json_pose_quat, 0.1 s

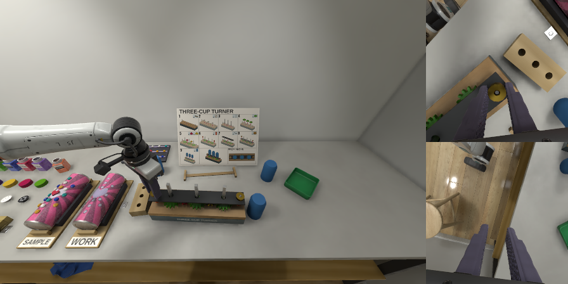R 269 -350 329, 0 0 -100, 96 28 0, 30. L 409 272 116, 0 0 -100, 43 91 0, 29. Base. Head 10 38. Camera 155 14 572, 78 13 -61, 17 -99 0
{"right": {"position": [0.269, -0.350, 0.329], "rotation": [0.001, -0.600, -0.800, 0.002], "gripper": 0.030}, "left": {"position": [0.409, 0.272, 0.116], "rotation": [0.001, 0.218, 0.976, 0.000], "gripper": 0.029}, "base": [0.000, 0.000, 0.000], "head": [0.167, 0.662]}

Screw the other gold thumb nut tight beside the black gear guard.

{"right": {"position": [0.270, -0.351, 0.329]}, "left": {"position": [0.409, 0.272, 0.114], "rotation": [0.001, 0.356, 0.935, 0.000], "gripper": 0.044}, "head": [0.164, 0.662]}
